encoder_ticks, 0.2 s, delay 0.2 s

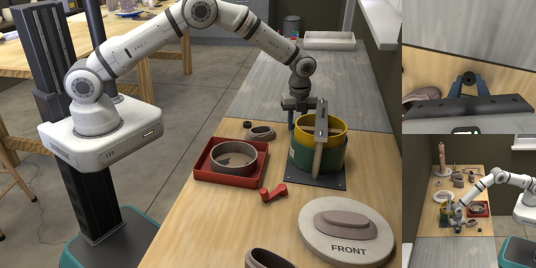R joints -47 58 69 0 53 -83, 522 494 17, 0 0 -100, 76 65 0, 31. Torso joints 481. Base. Camera 960 -452 594, -60 62 -51, 75 66 -6
1513,2704,2838,2044,2649,1102,31,481,0,0,2048

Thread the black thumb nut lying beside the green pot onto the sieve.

1513,2698,2839,2044,2654,1103,21,481,0,0,2048
